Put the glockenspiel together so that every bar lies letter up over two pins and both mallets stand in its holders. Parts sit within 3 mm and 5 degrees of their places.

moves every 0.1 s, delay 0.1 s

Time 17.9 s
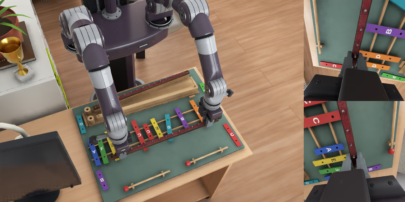C556 R473785382502600496538495408015e452677429 L560784416503600494462506592015e538680467

R477500566504501501500 L477501562503501501500
R478500564504501501500 L478500561503501501500
R480500560503501501500 L479500557503501501500
R482500553503501501500 L481500549503501501500
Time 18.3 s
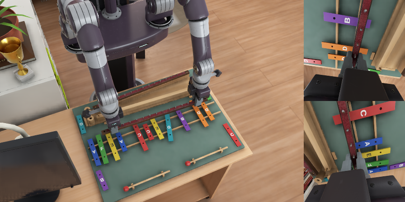C556 R462785412501600499536499407015e448667440 L550785444501600497464503593015e534669478

R486500541 L486501537
R492500526 L490500524502500501500
R496500513 L495500513501500501500
hold
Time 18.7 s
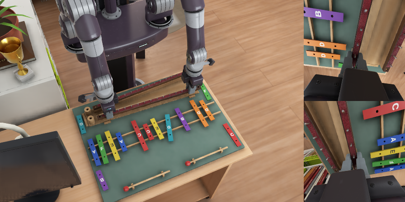C556 R459785421500600501536501407015e447663445 L547785453501600499465501594015e533666482

hold
hold
R500499501500500500500
R500499502 L498499502
R498500506 L497499505
